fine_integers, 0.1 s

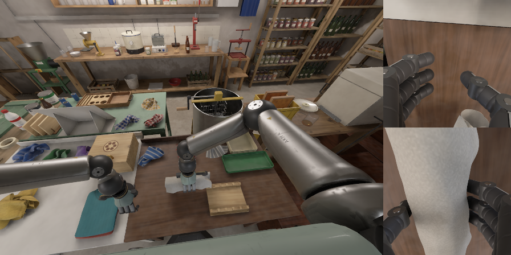R 402 -20 88, 2 -1 -100, -100 -1 -2, 64, tips 0 -52 145, 23 29 147, 0 30 147, -23 30 147. L 333 257 118, 0 0 -100, 100 0 0, 33, tips 0 26 145, 23 -25 147, 0 -25 147, -23 -25 147. Base. Camera 135 -7 818, 68 -8 -73, -11 -99 0
40215,-2037,8819,-22260,22058,-350,6441,0,-5228,14462,2303,2927,14701,0,2984,14683,-2303,3044,14680,33277,25744,11775,22186,22217,-57,3345,0,2644,14516,2303,-2475,14691,0,-2471,14689,-2303,-2466,14678,0,0,0

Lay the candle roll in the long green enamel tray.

40751,-4138,9029,-22243,22035,-431,4987,0,-3437,14369,2303,1993,14526,0,2015,14508,-2303,2140,14532,33267,25746,11778,22188,22221,-49,3341,0,2606,14511,2303,-2432,14685,0,-2429,14683,-2303,-2416,14671,10,0,-1
